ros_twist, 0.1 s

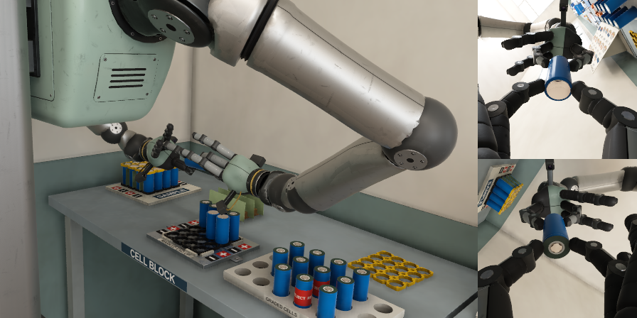R 413 56 213, 6 100 1, -70 3 71, 26, tips 0 -24 144, 23 78 145, 0 20 146, -23 77 145. L 420 134 209, -10 -99 8, 69 -13 -71, 26, tips 0 24 144, 23 -91 138, 0 -20 146, -23 -94 137. Base. Camera -371 -715 511, 73 64 -25, 67 -74 5

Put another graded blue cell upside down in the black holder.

right_twist: {linear: {x: 0.003, y: -0.025, z: 0.001}, angular: {x: 0.00, y: 0.00, z: 0.00}}
right_gripper: {position: 0.027}
right_thumb: {thumb_x: 0.000, thumb_y: 0.000, thumb_z: 0.000}
right_index: {index_x: 0.000, index_y: 0.000, index_z: 0.000}
right_middle: {middle_x: 0.000, middle_y: 0.014, middle_z: -0.007}
right_ring: {ring_x: 0.000, ring_y: 0.000, ring_z: 0.000}
left_twist: {linear: {x: 0.000, y: 0.000, z: 0.000}, angular: {x: 0.00, y: 0.00, z: 0.00}}
left_gripper: {position: 0.012}
left_thumb: {thumb_x: 0.000, thumb_y: 0.021, thumb_z: 0.000}
left_index: {index_x: 0.000, index_y: 0.000, index_z: 0.000}
left_middle: {middle_x: 0.000, middle_y: -0.031, middle_z: 0.010}
left_ring: {ring_x: 0.000, ring_y: 0.000, ring_z: 0.000}
cmd_vel: {linear: {x: 0.000, y: 0.000}, angular: {z: 0.00}}
